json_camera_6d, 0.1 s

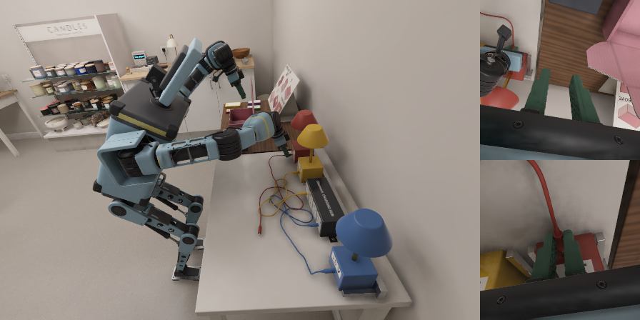R 235 -32 1136, 46 73 51, -1 -57 82, 11. L 15 -320 1117, 44 73 53, -1 -58 81, 26. Base. Camera 1484, -9 -81 -57
{"right": {"position": [0.235, -0.032, 1.136], "rotation": [-0.888, 0.383, 0.253, -0.010, -0.567, 0.824], "gripper": 0.011}, "left": {"position": [0.015, -0.320, 1.117], "rotation": [-0.898, 0.364, 0.248, -0.011, -0.581, 0.814], "gripper": 0.026}, "base": [0.000, 0.000, 0.000]}

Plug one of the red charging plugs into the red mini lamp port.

{"right": {"position": [0.238, -0.032, 1.136], "rotation": [-0.888, 0.383, 0.253, -0.010, -0.567, 0.823], "gripper": 0.000}, "left": {"position": [0.016, -0.320, 1.117], "rotation": [-0.898, 0.364, 0.248, -0.011, -0.581, 0.814], "gripper": 0.026}, "base": [0.000, 0.000, 0.000]}
